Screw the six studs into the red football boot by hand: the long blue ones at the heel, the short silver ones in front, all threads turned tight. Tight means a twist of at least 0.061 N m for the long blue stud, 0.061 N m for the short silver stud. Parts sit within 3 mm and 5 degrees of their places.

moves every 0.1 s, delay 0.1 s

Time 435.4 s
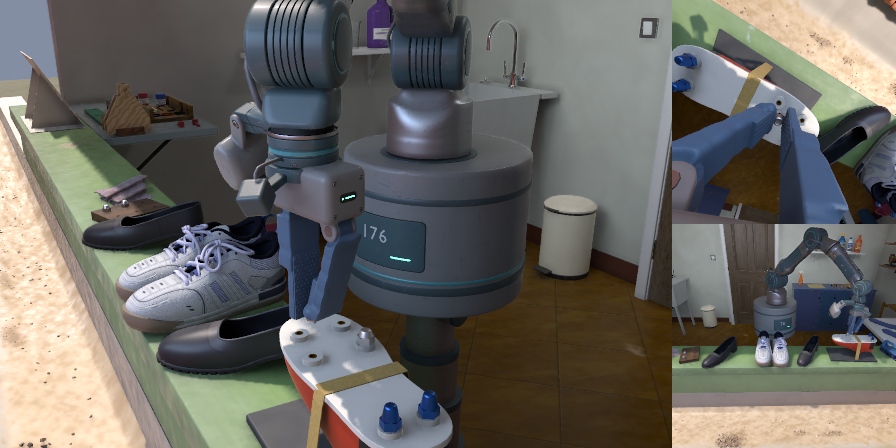C519 R490573395500600501433499575012e516457471

hold
R500499501499500500500
hold
hold
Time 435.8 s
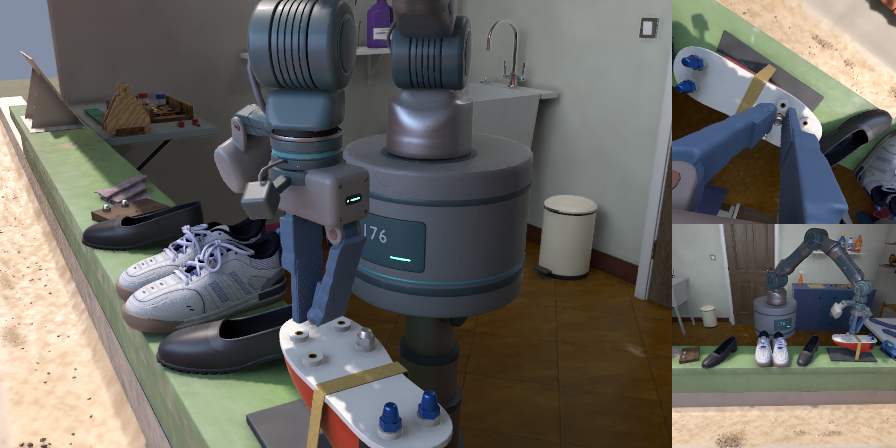C519 R491573394500600500433500574012e516457470

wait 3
R498498502
R498498503
hold
R500499502
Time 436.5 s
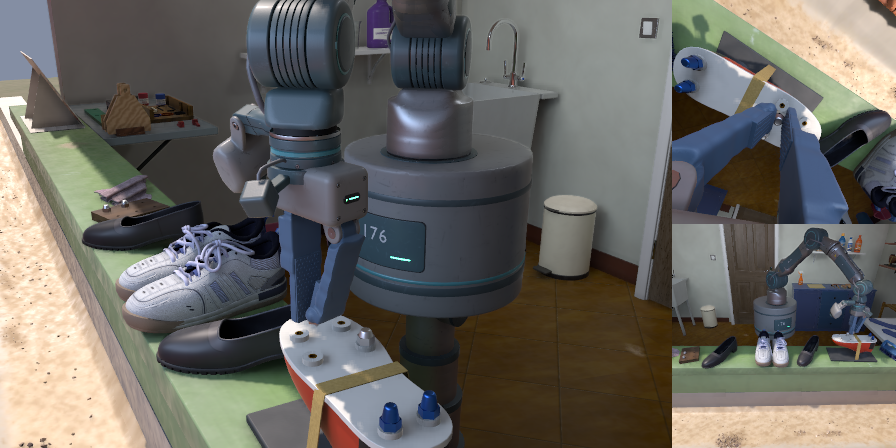C519 R490573395500600500433500574012e515457471

hold
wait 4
R498504502501500501500
R497509502502500501500
R498513502503500501500
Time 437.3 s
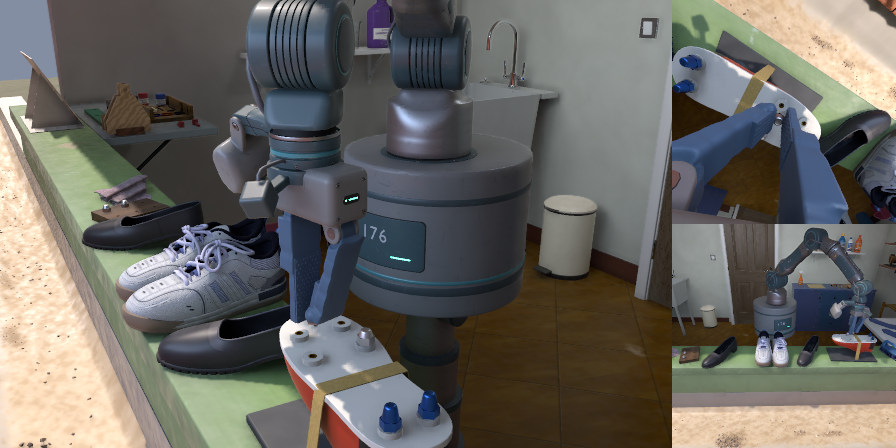C519 R490574395499600500433499574012e515457470

R498514502503500502500
R499512502
R500508502
R500504502
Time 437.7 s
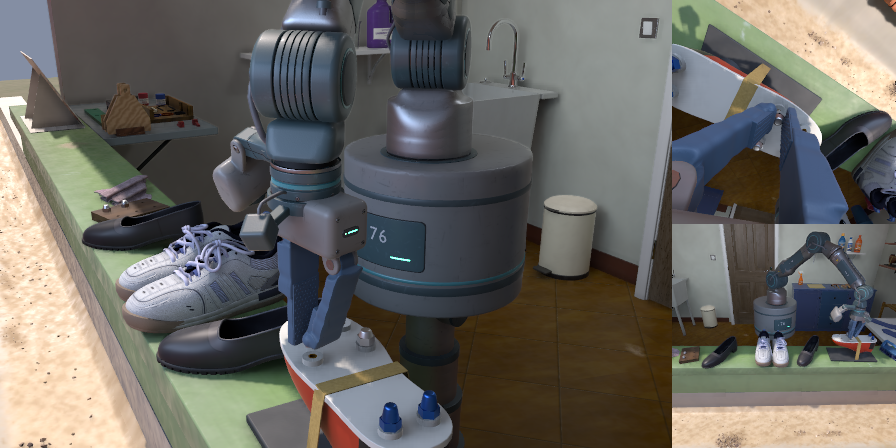C519 R489580395498600504433495574012e515461467

R500503502
R500502502
R500501502
hold
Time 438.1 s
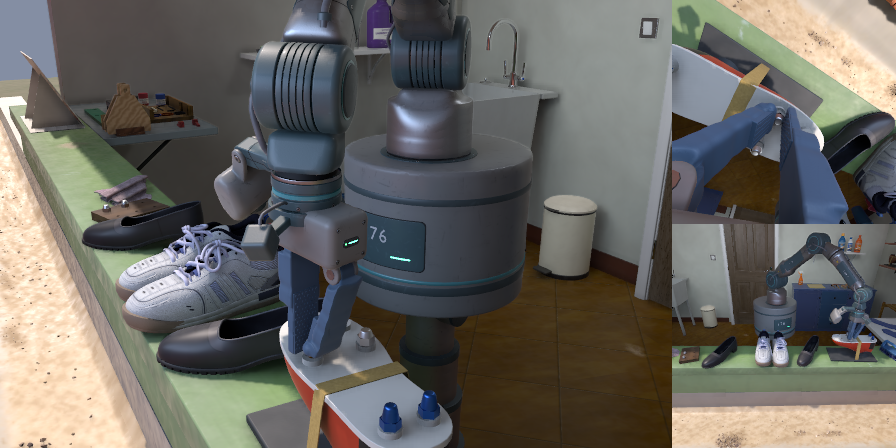C519 R489582395497600504433495574012e515462466

hold
R501500502500512500500
R502500502499526500500
R503500502499541500500
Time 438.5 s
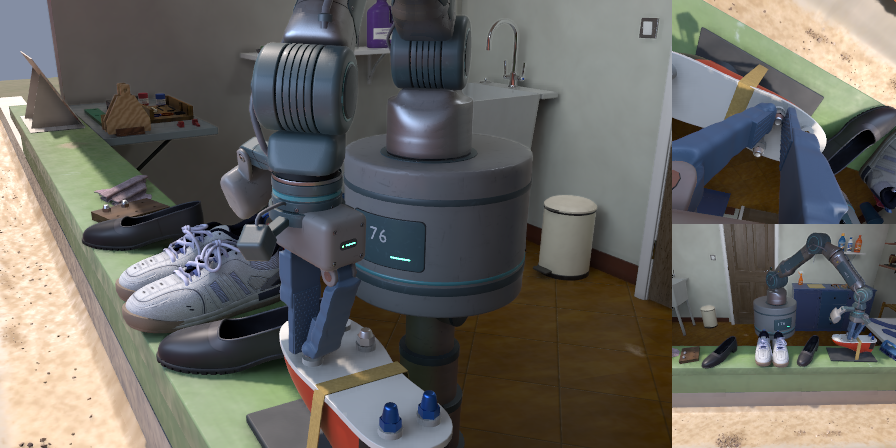C519 R489582395498600505442495581012e515462466

R504500502498553500500
R504500501498559500500
R504500501498560500500
R504500500498560501500
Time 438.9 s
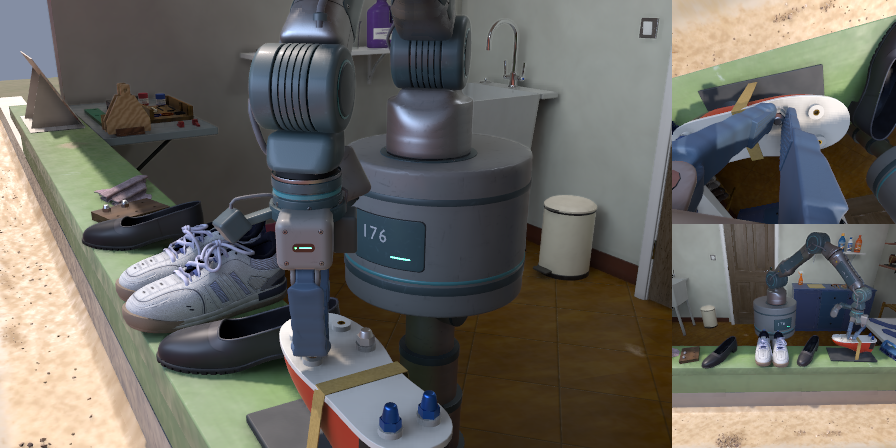C519 R491582396501600503514497599012e514462467

R504500499498560502500
R503500498498560502500
R503500498499560501500
R502500497499560501500
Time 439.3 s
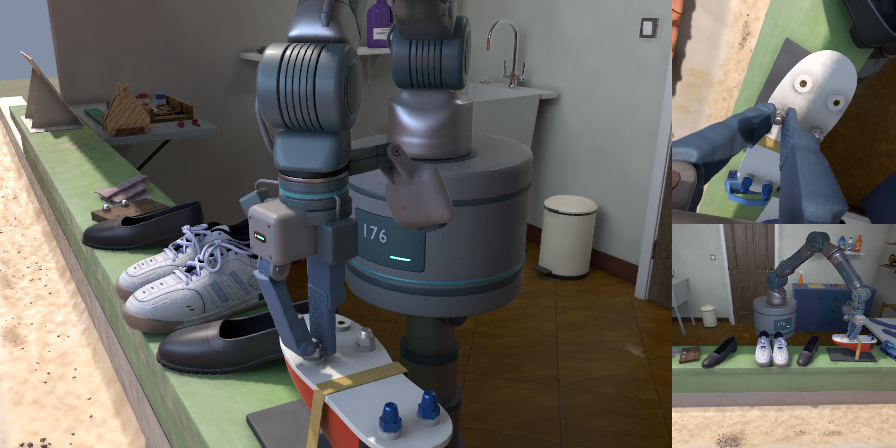C519 R492582395500600501585499553012e515461467

R501500497499560501500
R500500497499560501500
R499500497499560501500
R498500497500560501500
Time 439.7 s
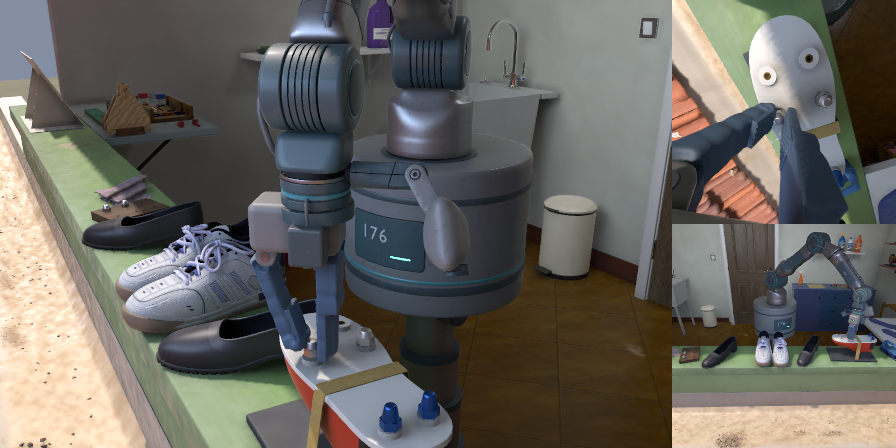C519 R492582393500600500591500459012e515462466

R497500498500560501500
R496500498499560501500
R496500499499560501500
R496500500500560501500
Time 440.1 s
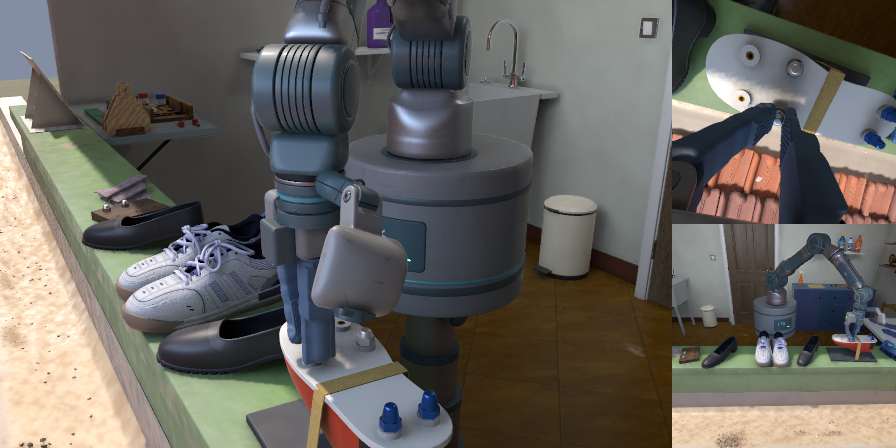C519 R492582392501600500537500407012e515463466

R496500501500560501500
R496500502500560502500
R496500503500560501500
R496500504501560501500
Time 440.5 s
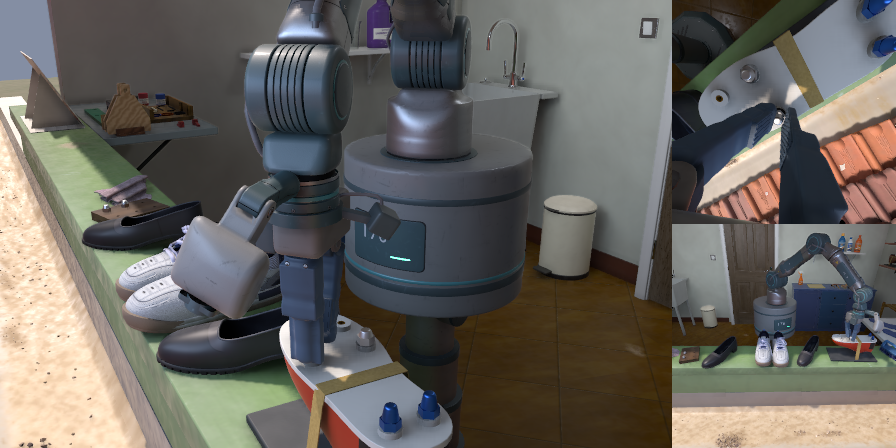C519 R490582392500600500453500412012e514463466

R497501504501558501500
R498501504501548501500
R499501504500535500500
R499501503500519500500
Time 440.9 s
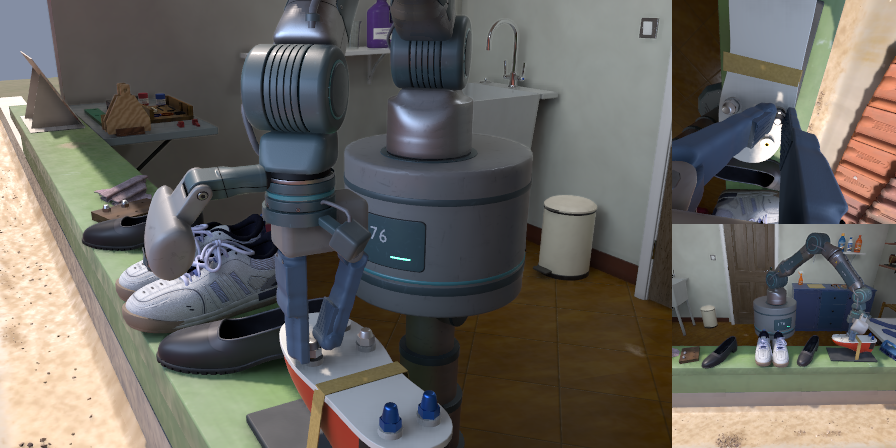C519 R489582393500600500405500468012e514462466

R500501502501507500500
hold
hold
R500499501500500500500
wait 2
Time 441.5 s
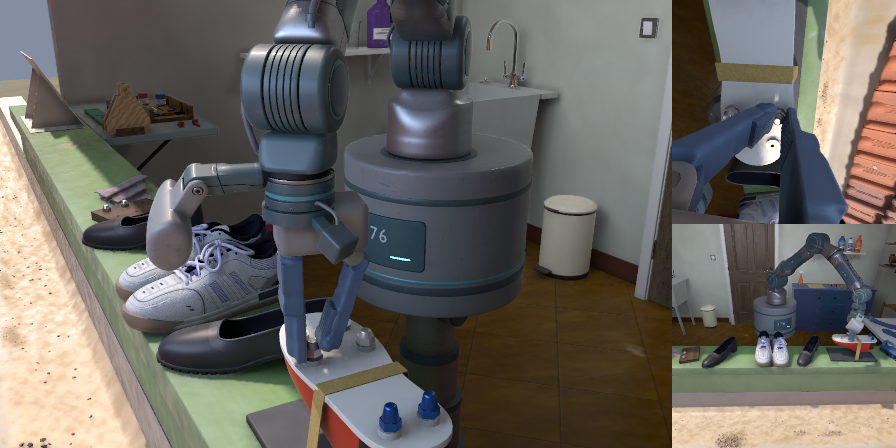C519 R489582393500600500402500479012e514462467

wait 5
R500499502500500500512
hold
hold
hold
hold
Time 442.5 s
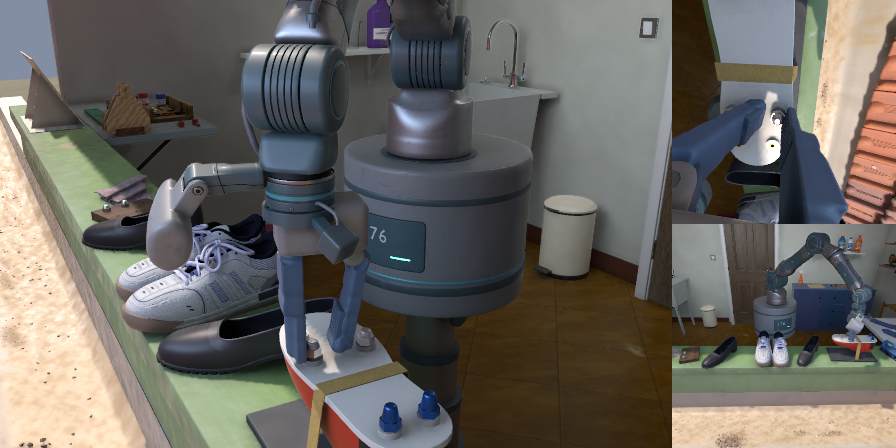C519 R489582393500600500402500479024e514462467

R499498501500495500500
R498499500500487500500
R498499498500471499500
R500498497500453499500
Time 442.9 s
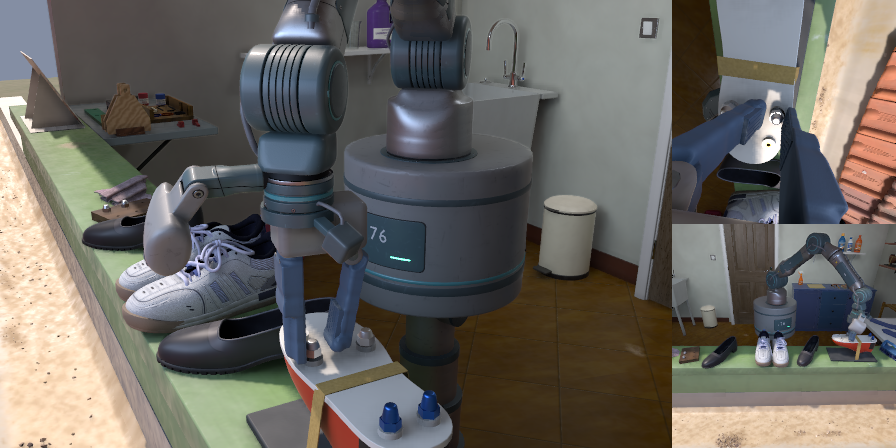C519 R488582393500600500406500466024e514462466

R503497497499443499500
R505498498499440499500
R505498499499439500500
R505499500499439500500
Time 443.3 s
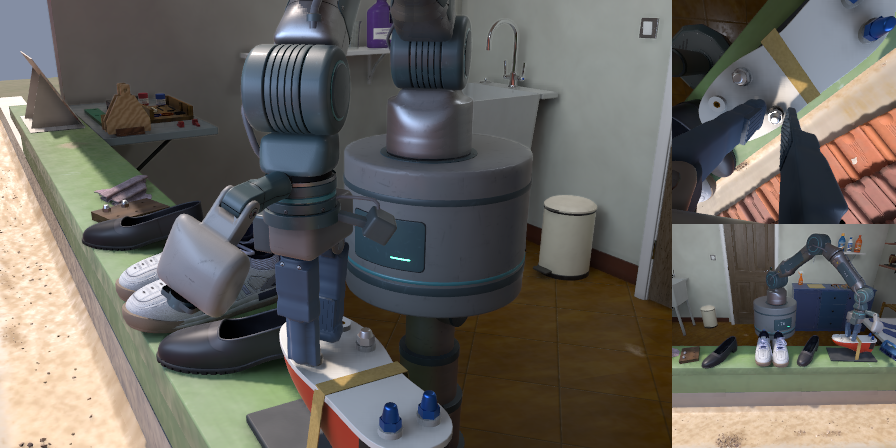C519 R490582391500600500462500408024e514463466

R506498501500439499500
R505499503500439499500
R505499504500439499500
R505499505500439499500
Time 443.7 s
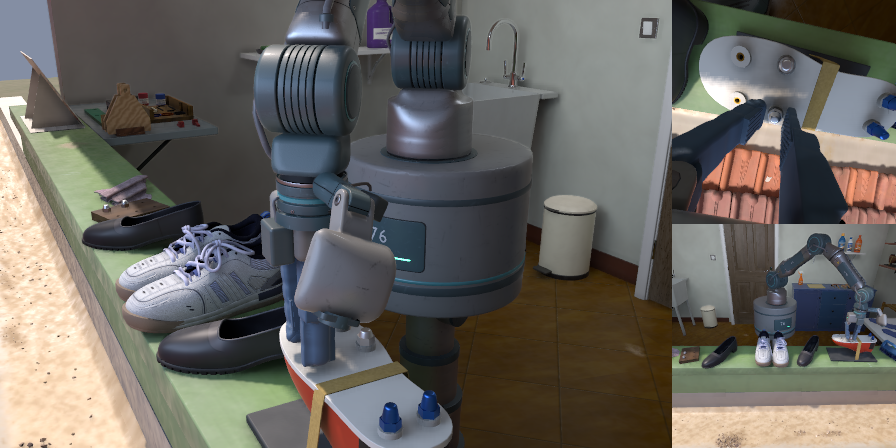C519 R492582391500600500548500412024e515463465

R504498506500439499500
R502498507500440499500
R501498508500440499500
R500499507500439499500
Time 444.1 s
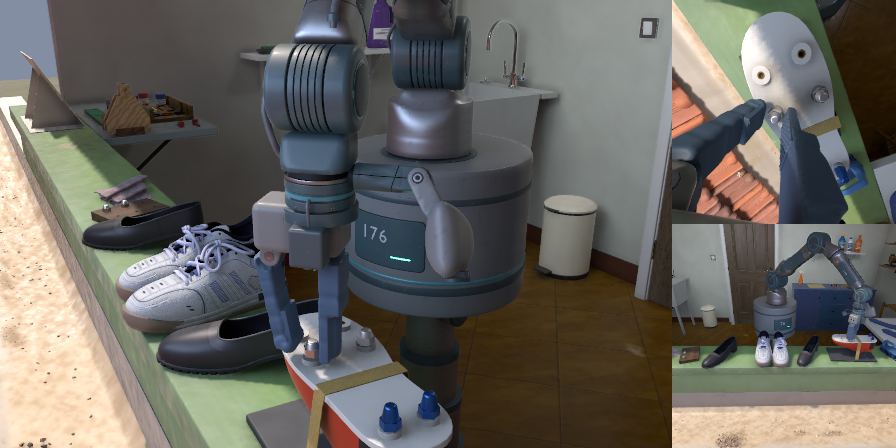C519 R493582393500600500598500483024e516462466

R499499507500439499500
R497499507500439499500
R496498506500439499500
R495498505500439500500
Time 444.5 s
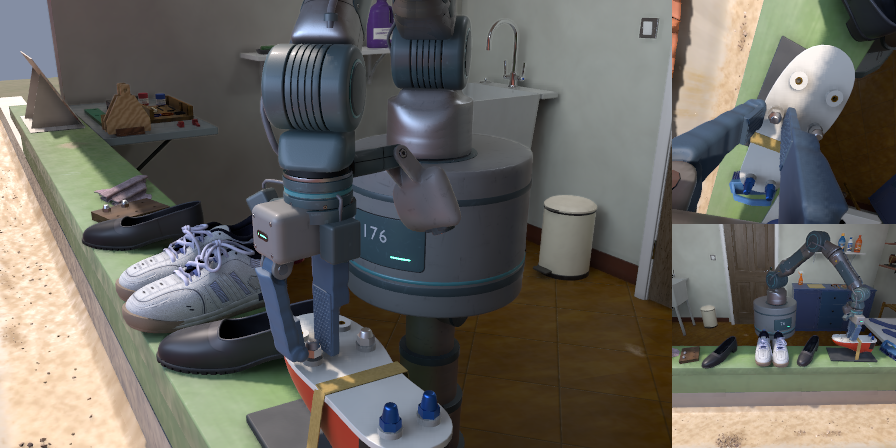C519 R493582396500600500575500566024e516460468

R495499504500440500500
R494499503500440499500
R494499502500439499500
R494499501500439500500
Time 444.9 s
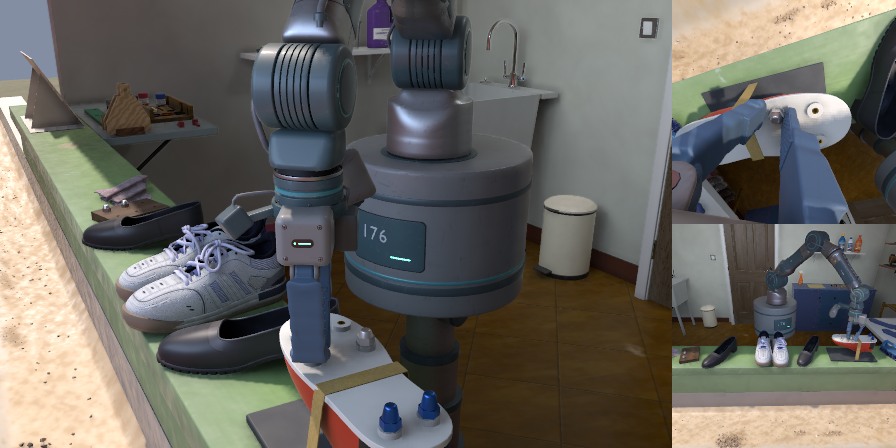C519 R490582396501600500496500600024e515460468

R496499499499449500500
R499499497500464500486
R501499498500480500500
R501500500500492500500
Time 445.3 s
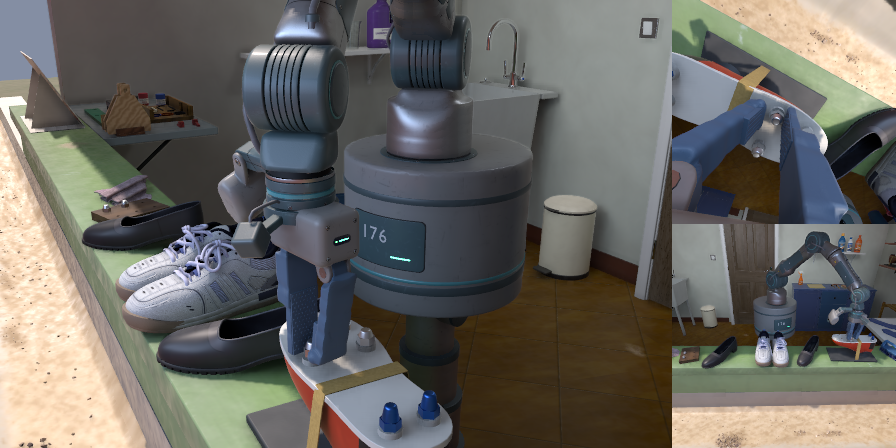C519 R489583395500600501435500576024e514461468

R500500501
hold
R500500501499500500496
hold
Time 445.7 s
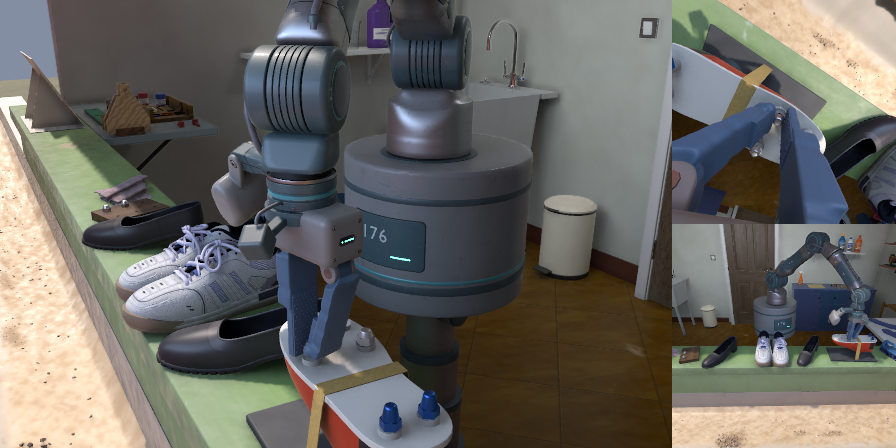C519 R489583395500600501433500574013e514461467

hold
hold
R501500502499513500500
R501500502499527500500
R503500502500542500500
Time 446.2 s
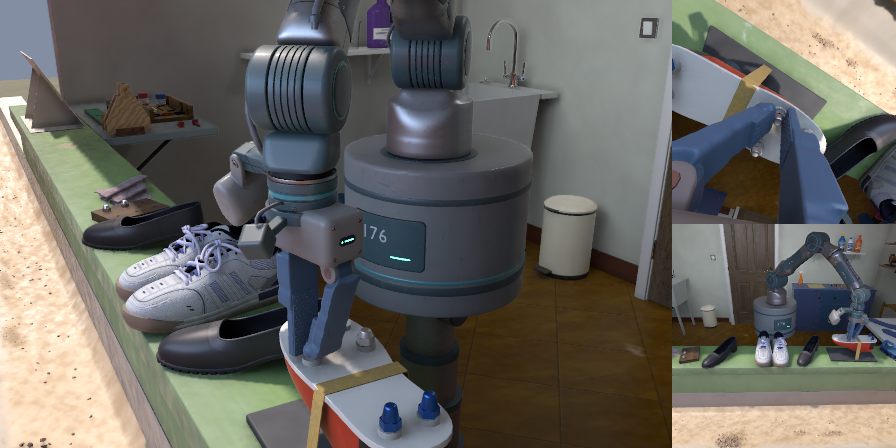C519 R489583395500600500437500578012e514461467

R503500502500553500500
R504500502499559500500
R504500501499560500500
R504500500500561500500
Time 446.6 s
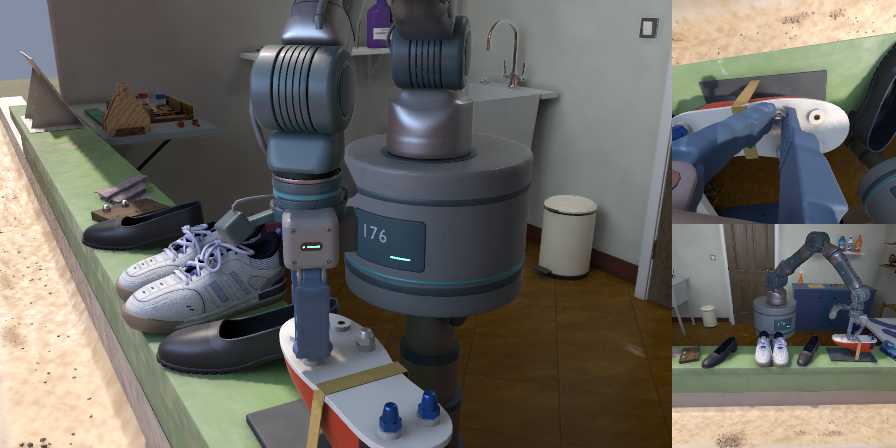C519 R491583396500600500503500600012e515461467

R504500499500561500500
R503500498500560501500
R502500498500560501500
R501500497499560501500
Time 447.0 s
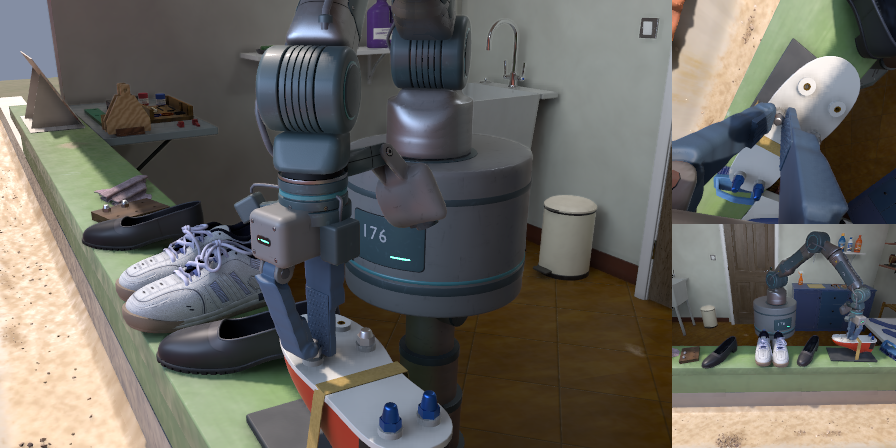C519 R492583395500600501578499562012e515461467

R501500497499561501500
R500500497500561501500
R499500497500560501500
R498500497499560501500
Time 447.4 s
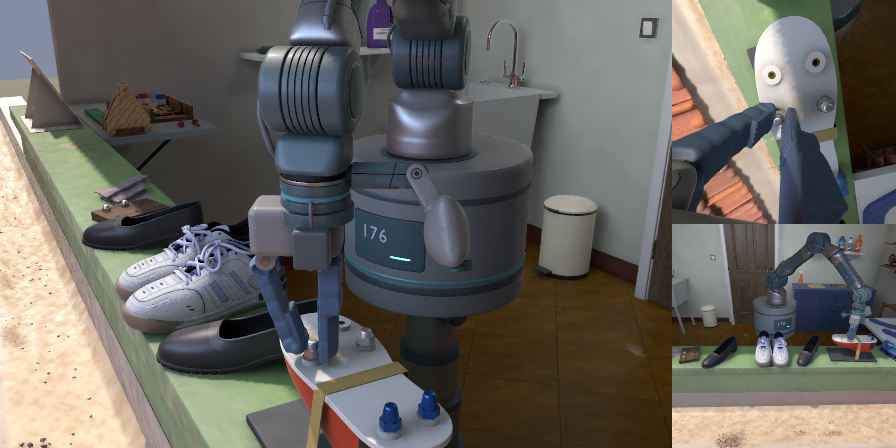C519 R493583393500600501598500479012e515462466

R497500498499560501500
R496500498500561501500
R496500499500561502500
R496500500500560502500
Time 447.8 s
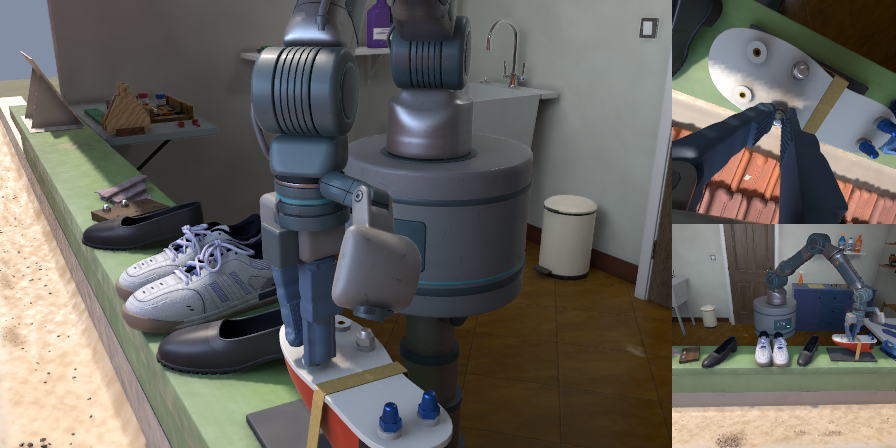C519 R492583392501600500547499412012e515463466

R496500501500560501500
R496500502501561501500
R496500503501561501500
R496500504501560501500
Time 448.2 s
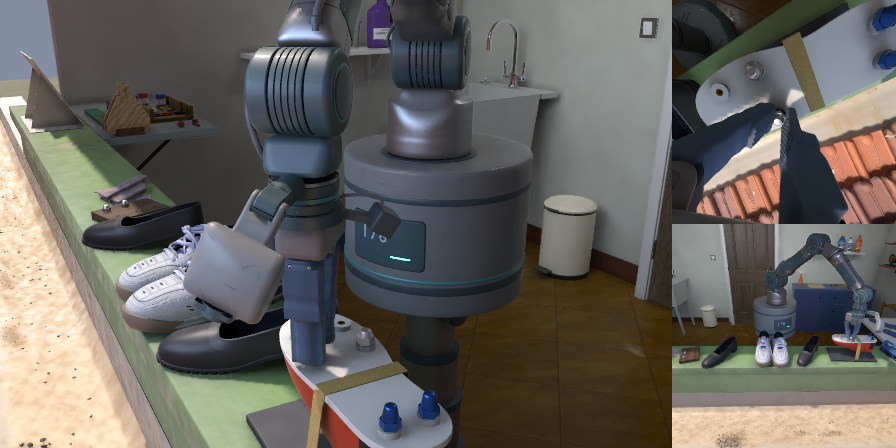C519 R490583392501600500453500412012e514463466

R497500504501558501500
R498499504501548501500
R499499503501536501511
R499499502501520500500
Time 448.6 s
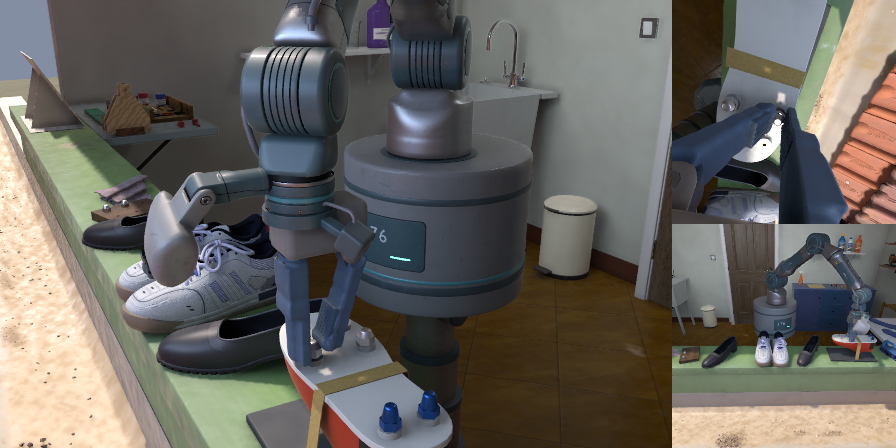C519 R489583393500600500405500468012e514462466

hold
R500499502500501500500
R500499502500499500500
R499498501500492500500
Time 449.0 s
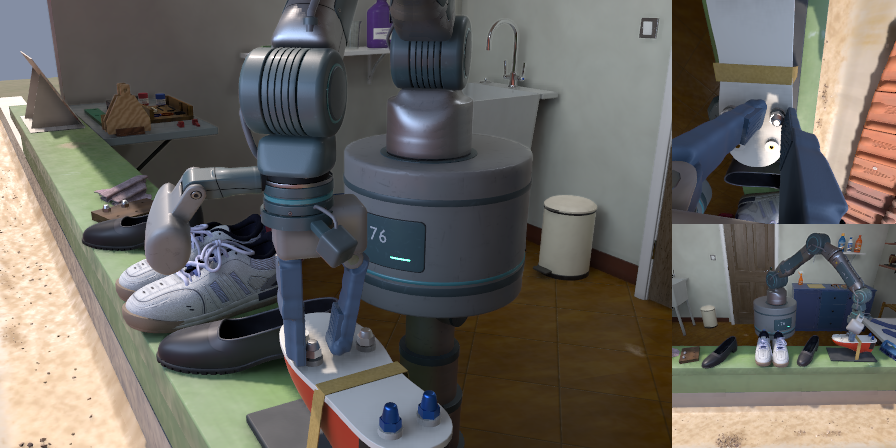C519 R489583393500600500402500479023e513463466

R498498499500481500500
R499497498500464500500
R501497498500448499500
R504498498499441499500
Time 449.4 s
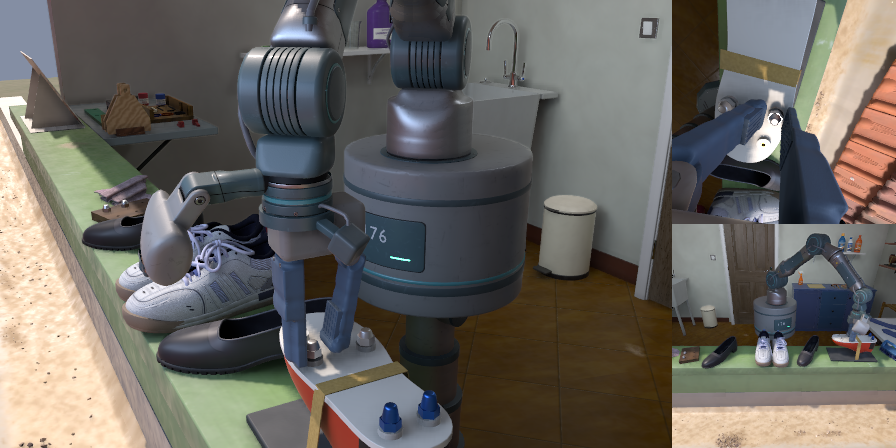C519 R488582392500600501418500443023e513464466

R505499498499439499500
R505498499499439500500
R505498501499439500500
R505498502500439499500
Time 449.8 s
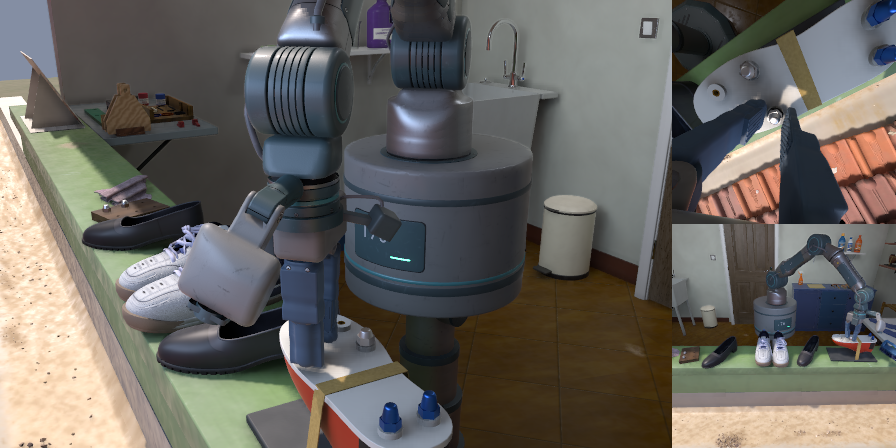C519 R490583391500600500482500402023e514464465

R505499503500439499500
R505499504500439499500
R505499506500440499500
R504498507500440499500
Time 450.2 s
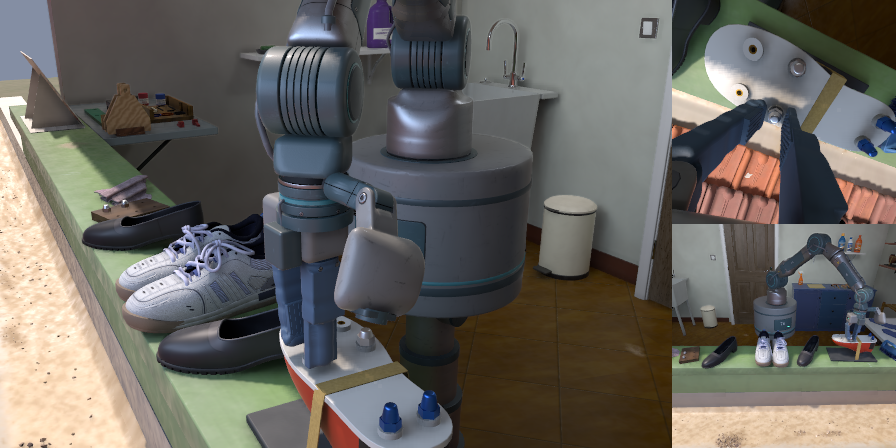C519 R493582392500600500573500432023e516462466

R502499507500439499500
R500499507500439499500
R499498507500439499500
R498498507500439499500
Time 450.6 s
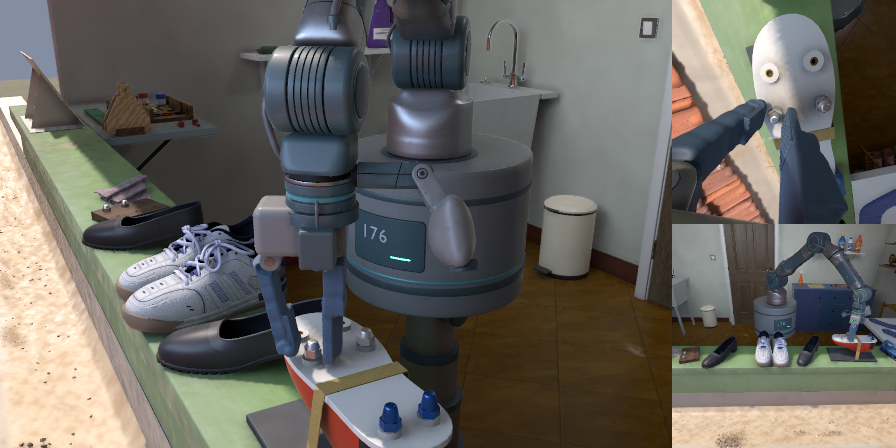C519 R493583394500600500600500503023e516461467

R497498507500439500500
R496499506500440500500
R495499505500440499500
R494499504500439499500
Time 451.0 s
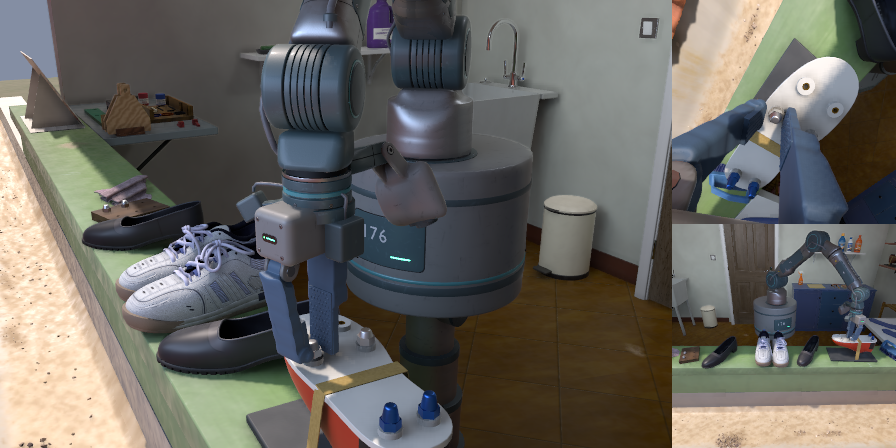C519 R492582396500600500551500586023e515460468

R494499503500439500500
R494499501500439500500
R495499500500442500500
R497499498500455500500
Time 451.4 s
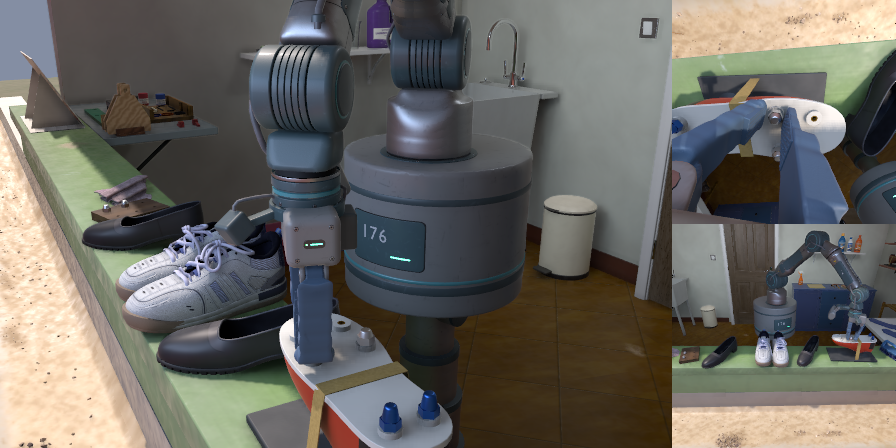C519 R490583396500600500475500597023e514460468

R500499497500470500486
R501500499500485500500
R500500501499495500500
R500500501
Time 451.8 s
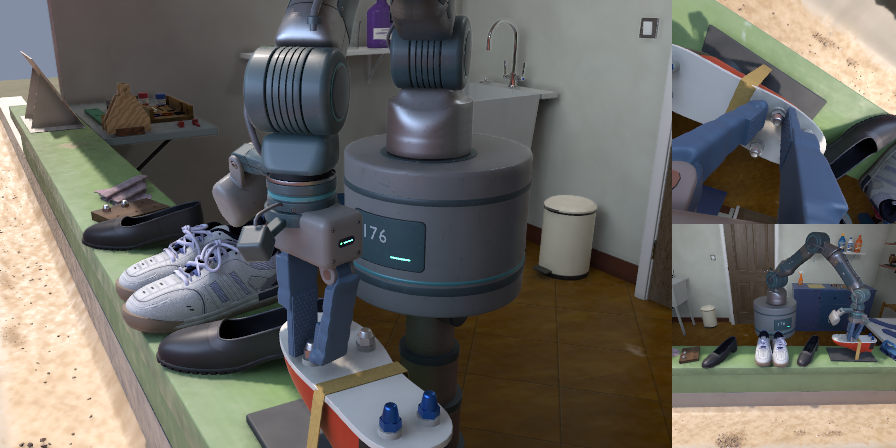C519 R489583395500600501433500574014e514462467

R500500501
R500500501500501500496
hold
hold
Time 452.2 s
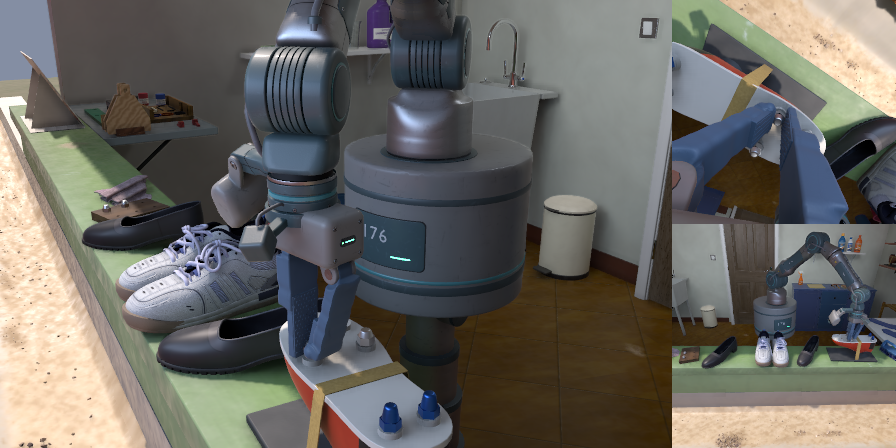C519 R489583395500600501432500574013e514462467

hold
R501500502499513500500
R501500502499527500500
R502500503500542500500
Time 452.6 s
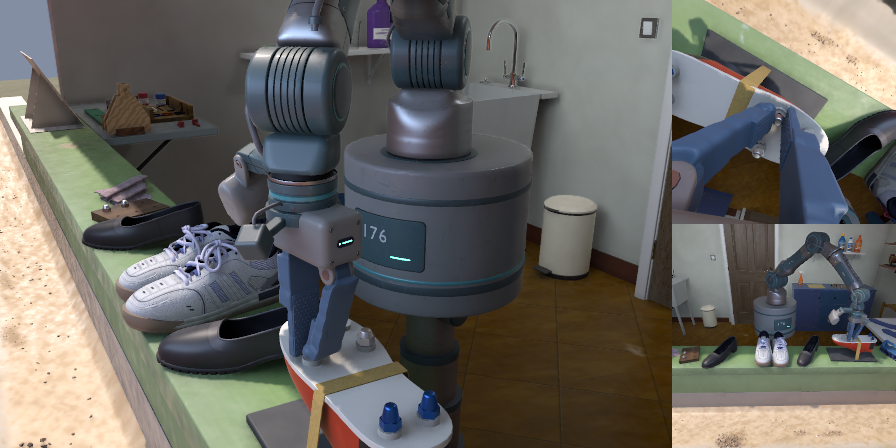C519 R490583395500600500442500581013e514461467

R503500502500553500500
R504500502500559500500
R504500501500561501500
R504500500500561501500
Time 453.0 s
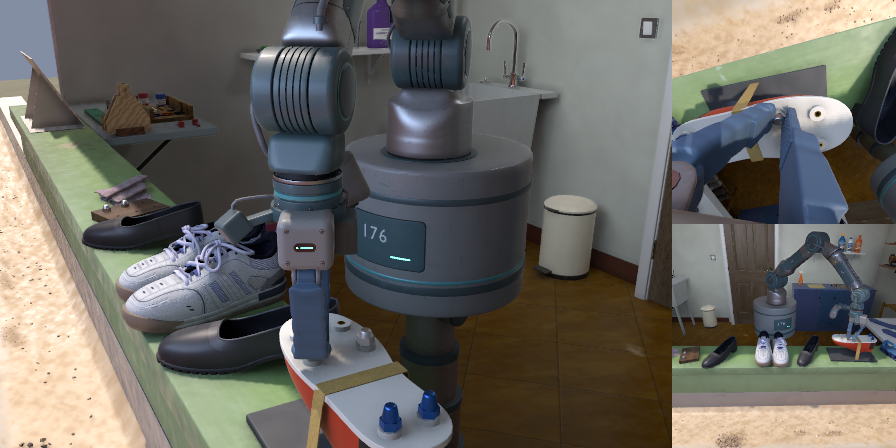C519 R491583396500600500524500597012e515461467

R503500499500560500500
R503500499499560500500
R502500498499560501500
R501500497499560501500
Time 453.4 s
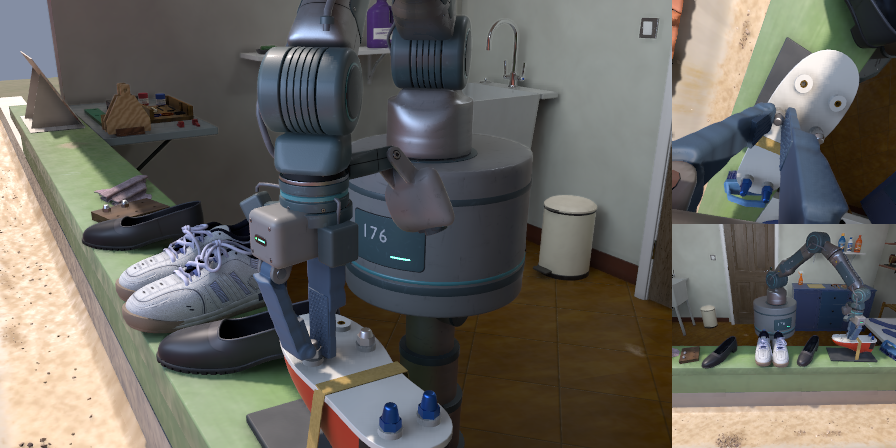C519 R492583395500600500585500553013e515461467

R501500497499560501500
R500500497499561501500
R499500497500561501500
R498500498500560501500
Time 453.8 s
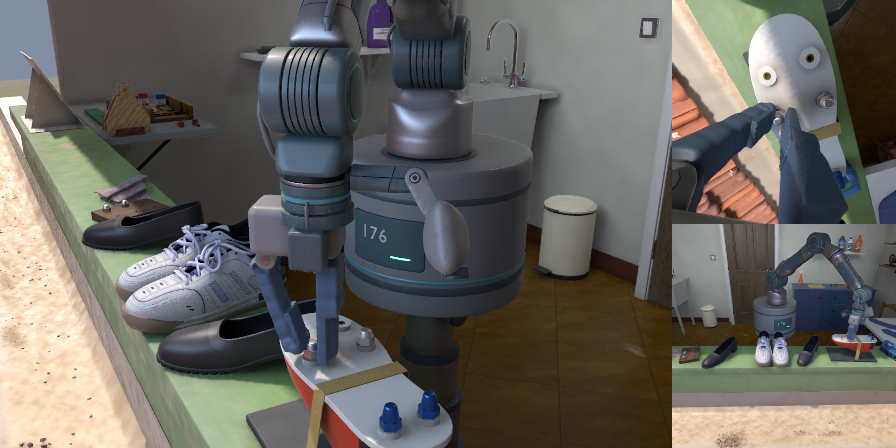C519 R492583393500600500595500469013e515462466

R497500498499560501500
R496500499500560501500
R496500499500560501500
R496500500500560502500
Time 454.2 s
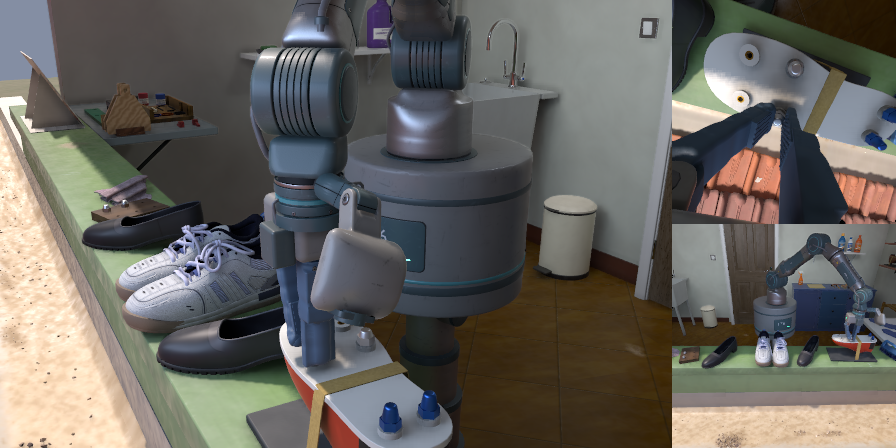C519 R491583392501600500538500407013e515463466

R496500501500560502500
R496500502501560501500
R496500503501560501500
R496500504501560501500
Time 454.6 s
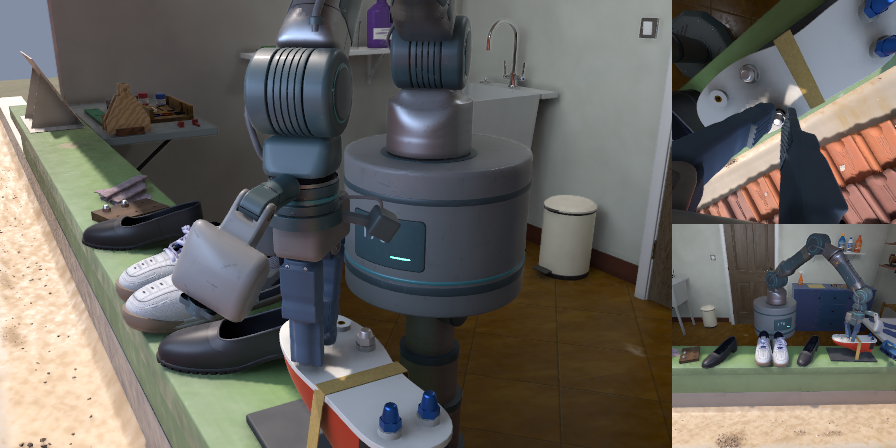C519 R490583392501600500444500417012e514463466

R497500504501558501500
R498500504501548501500
R499500504501535500511
R499500503501520500500
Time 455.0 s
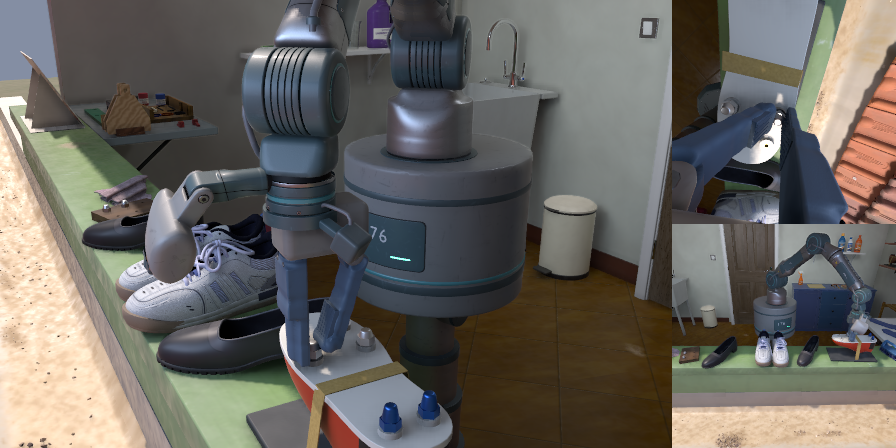C519 R489583393500600499405500467012e514463466

hold
R500500502
R500500502500498500500
R499499501500492500500
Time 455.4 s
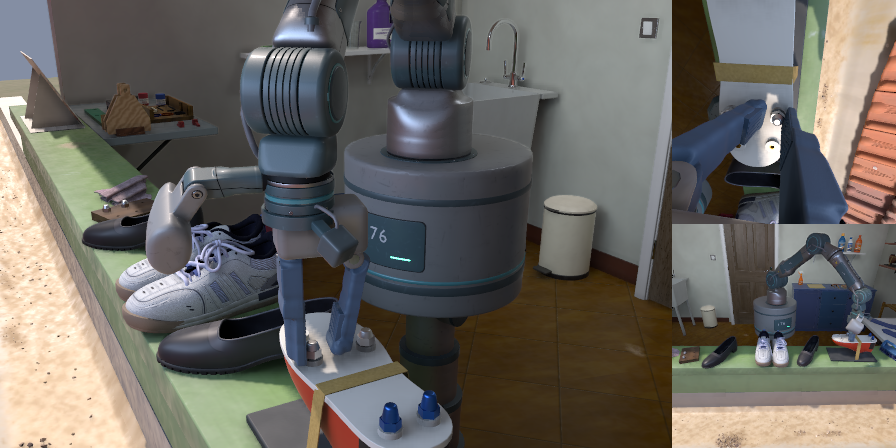C519 R489583393500600500402500478023e513463466

R498499499500482500500
R499498498500464500500
R501498497499448499500
R503498497499440499500
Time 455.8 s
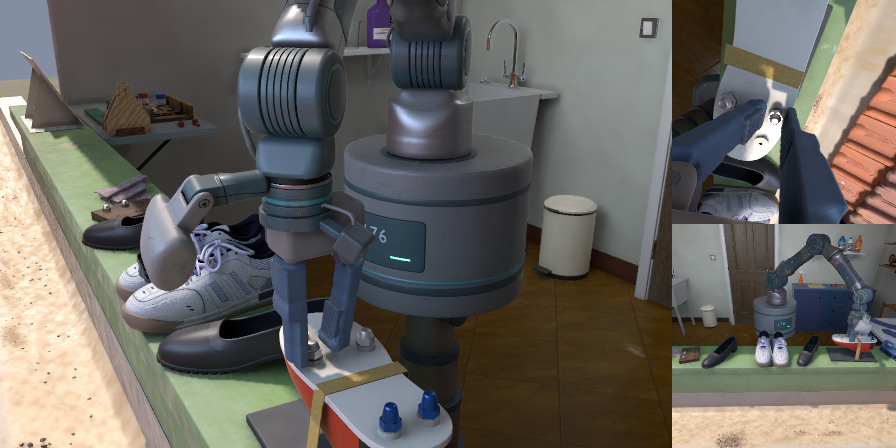C519 R489583392500600500424500435023e513464466

R505498498499439500500
R506498500500439500500
R506498501500439499500
R505498502500439499500
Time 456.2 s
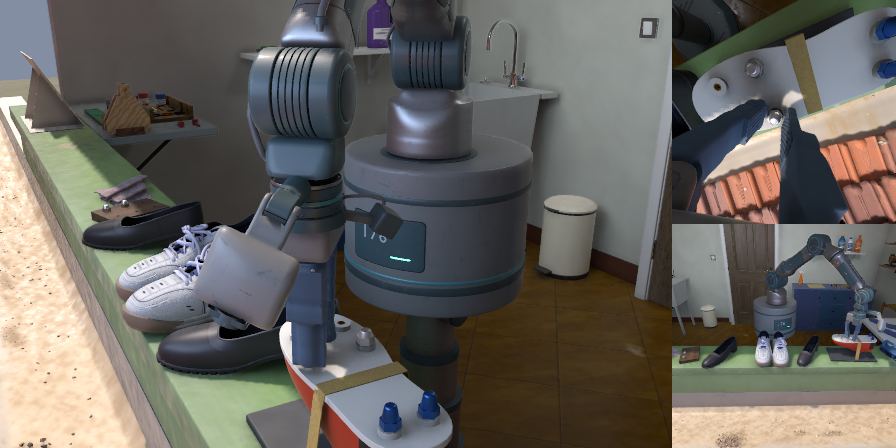C519 R491583391500600501493501400023e515464465

R505498503499439499500
R505498505499439499500
R504499506500439499500
R503499506500440499500
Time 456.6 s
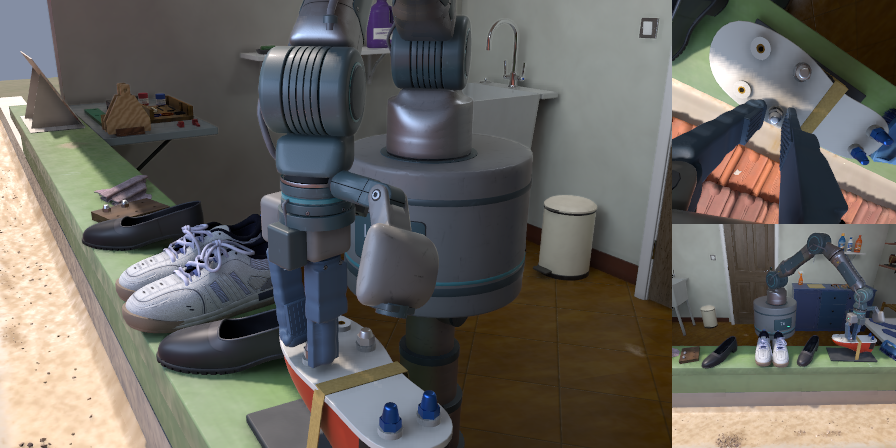C519 R493583392500600500573500432023e516462466

R502499507500440499500
R500498508500439499500
R499498507500439499500
R498498507500439500500
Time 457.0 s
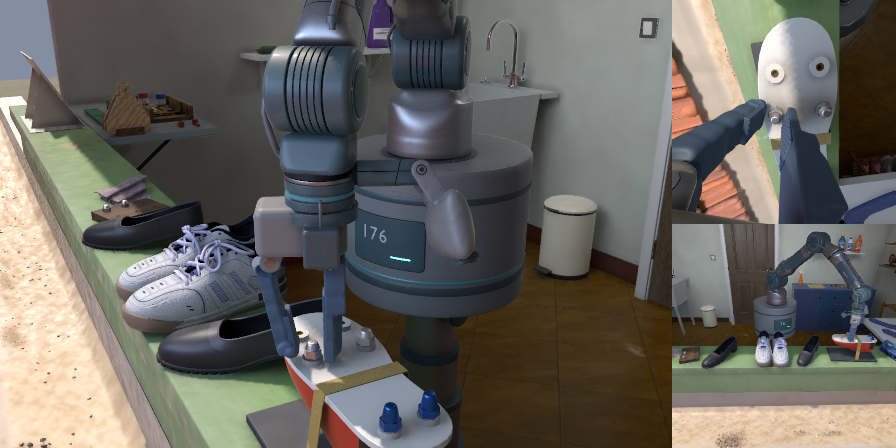C519 R493583394500600500599500514023e516461467

R497499507500439500500
R496499506500439499500
R495499505500440499500
R494499503500440500500
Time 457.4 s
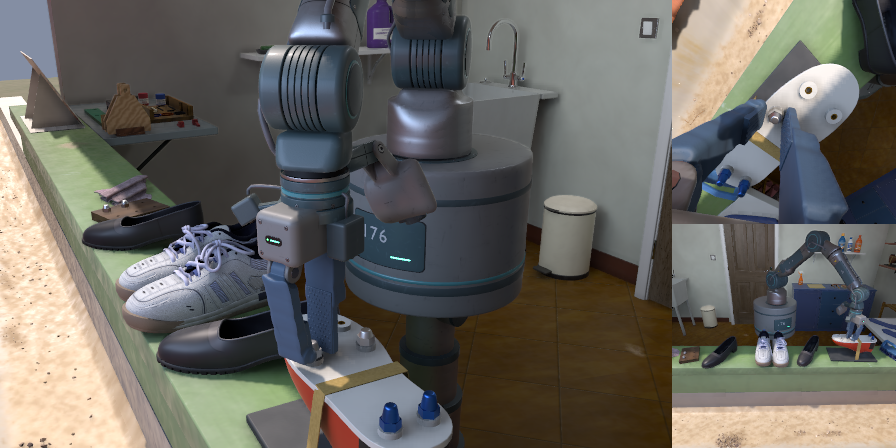C519 R492583396501600500541500591023e515460468

R494498502500439500500
R495498501500439500500
R495499500500442500500
R497499499500454500500
